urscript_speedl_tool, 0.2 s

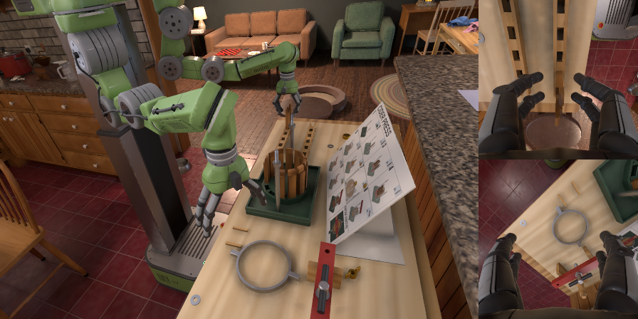R -63 436 415, 0 100 0, 84 0 54, 126, tips 18 -74 147, 18 74 147, -18 74 147, -18 -74 147. L 163 536 1102, 0 100 -1, -94 0 35, 47, tips 18 31 147, 18 -31 147, -18 -31 147, -18 31 147. Base. Camera 668, -6 58 81, 99 11 0

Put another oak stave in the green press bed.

speedl(in_tool([-0.002, 0.000, 0.001, 0.00, 0.00, 0.00]), a=5) # right
rq_move(0) # right
set_thumb([0.000, 0.000, 0.000]) # right
set_index([0.000, 0.000, 0.000]) # right
set_middle([0.000, 0.000, 0.000]) # right
set_ring([0.000, 0.000, 0.000]) # right
speedl(in_tool([0.000, 0.003, 0.040, 0.00, 0.00, 0.00]), a=5) # left
rq_move(161) # left
set_thumb([0.000, 0.000, 0.000]) # left
set_index([0.000, 0.000, 0.000]) # left
set_middle([0.000, 0.000, 0.000]) # left
set_ring([0.000, 0.000, 0.000]) # left
set_base([0.000, 0.000, 0.00])
